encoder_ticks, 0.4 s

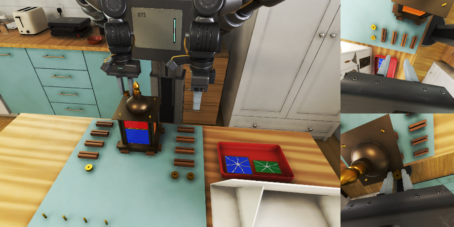R joints 129 4 -120 119 -49 22 -157, 412 -52 203, 0 0 -100, 1 -100 0, 24. L joints 126 29 -116 117 -69 24 91, 470 210 233, 0 0 -100, -100 -9 0, 36. Torso joints 781. Base. Camera 1005 224 610, -77 -14 -63, -19 98 1
3518,2091,687,3406,1495,2301,257,24,3478,2377,725,3378,1263,2322,3078,36,781,0,0,2048

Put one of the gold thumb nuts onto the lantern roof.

3505,2086,682,3407,1496,2284,259,0,3478,2378,725,3379,1263,2321,3078,36,781,0,0,2048
